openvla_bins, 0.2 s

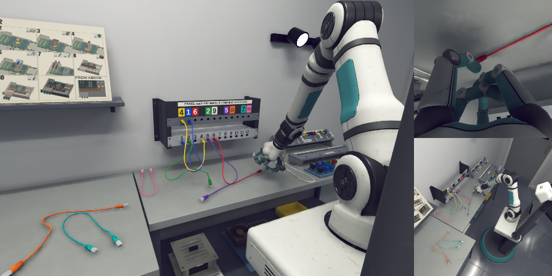R 265 128 1019, -26 66 70, -62 -67 41, 22, tips 0 -19 133, -14 4 115, 11 15 133, -11 16 133, 21 7 90. Base. Camera 1308, 2 -96 -27

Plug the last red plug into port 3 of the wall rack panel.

125 132 135 118 131 120 35 128 128 128 128 128 128 128 128 128 128 128 128 128 128 128 128 128 128
